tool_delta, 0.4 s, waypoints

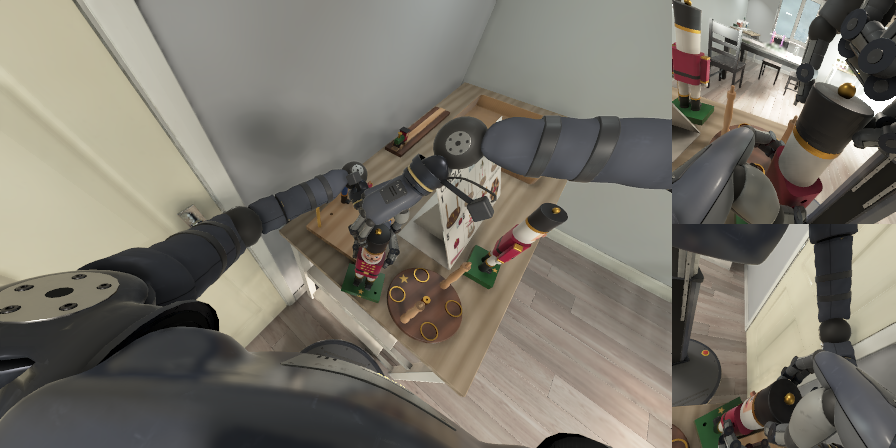R 86 403 242, 0 100 0, -97 0 -26, 45, tips 15 17 124, 24 77 125, 6 77 125, -10 43 56, -22 42 51. L 89 518 245, -28 56 -78, -94 0 33, 59, tips 15 -9 124, 24 -82 125, 7 -83 126, -10 -43 56, -22 -42 51. Base. Head 17 56. Camera 696, 0 83 56, 100 0 0

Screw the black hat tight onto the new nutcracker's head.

R499500500500500538486t502530493i498485497m500485496r500500500l500500500 L500501500500500500485t502468495i499516498m499514497r500501500l500500500 B500500500
